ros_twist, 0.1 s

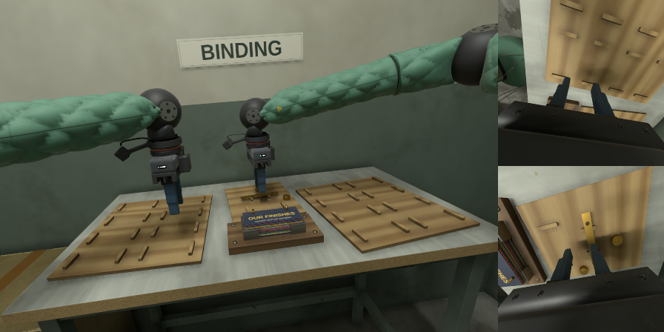R 799 -105 61, -1 0 -100, 98 -19 -1, 34. L 720 139 98, 0 0 -100, 97 -26 0, 40. Camera 201 147 331, 89 -33 -30, -37 -93 -7

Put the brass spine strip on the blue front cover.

right_twist: {linear: {x: 0.064, y: -0.020, z: -0.022}, angular: {x: 0.06, y: -0.03, z: 0.08}}
right_gripper: {position: 0.034}
left_twist: {linear: {x: 0.000, y: 0.001, z: 0.000}, angular: {x: 0.00, y: 0.00, z: 0.00}}
left_gripper: {position: 0.040}
